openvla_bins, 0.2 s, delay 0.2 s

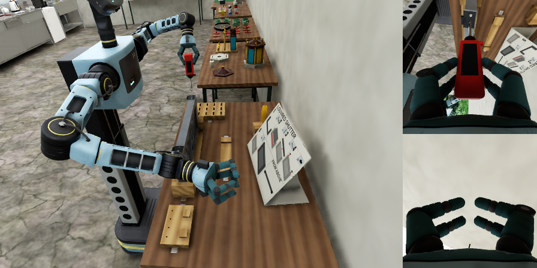R 105 139 652, 90 19 -39, 43 -56 71, 13, tips 19 -15 109, 19 15 109, -19 15 109, -19 -15 109. L -66 -385 1300, 5 100 6, 100 -5 -5, 36, tips 19 26 130, 19 -26 131, -19 -26 131, -19 26 130. Base. Camera 892, -8 -81 -59

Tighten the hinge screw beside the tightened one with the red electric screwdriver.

128 128 128 128 128 128 29 128 128 128 128 128 128 128 128 128 128 128 128 128 134 123 127 133 131 47 128 128 128 128 128 128 128 128 128 128 128 128 128 128 128
